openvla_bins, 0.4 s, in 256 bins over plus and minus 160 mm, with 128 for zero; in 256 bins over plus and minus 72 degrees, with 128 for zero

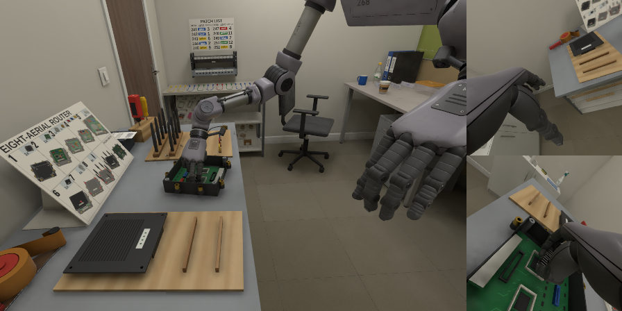R -123 78 867, -6 92 39, -12 39 -91, 24, tips 15 29 123, 22 60 122, 5 77 126, -12 43 56, -28 40 51. L 222 41 319, 3 88 47, 95 -17 26, 96, tips 15 12 123, 26 -106 124, 5 -106 125, -16 -106 122, -40 -102 103. Base. Camera 1366, -3 -88 -47

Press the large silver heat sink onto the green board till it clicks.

130 130 129 128 128 128 23 128 128 128 128 128 128 128 128 128 128 128 128 128 128 128 128 128 128 128 128 128 255 128 128 128 128 128 128 128 128 128 128 128 128 128 128 128 128 128 128
